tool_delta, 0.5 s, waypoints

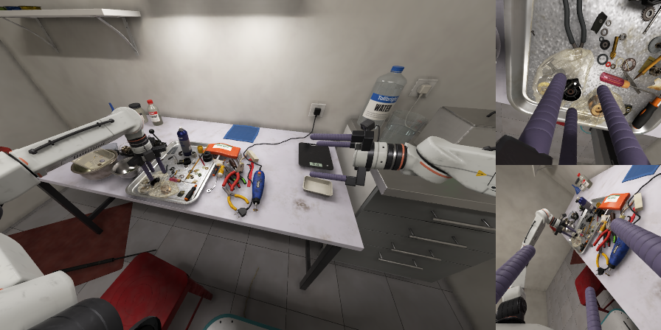R 200 286 390, -85 25 46, 50 13 86, 116. L -404 502 527, 3 100 -1, 94 -3 33, 50. Camera 1313, 0 65 76, 100 0 0

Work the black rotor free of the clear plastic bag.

R500500500500500500500 L501493497503503481500
